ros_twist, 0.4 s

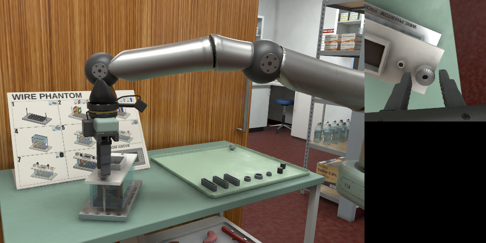R 764 -79 991, 0 0 -100, -22 98 0, 38. Base. Camera 739 643 1242, -21 -96 -19, -98 21 4

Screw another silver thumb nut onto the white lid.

twist: {linear: {x: -0.097, y: -0.095, z: 0.050}, angular: {x: 0.00, y: 0.00, z: 0.45}}
gripper: {position: 0.042}
cmd_vel: {linear: {x: 0.000, y: 0.000}, angular: {z: 0.000}}
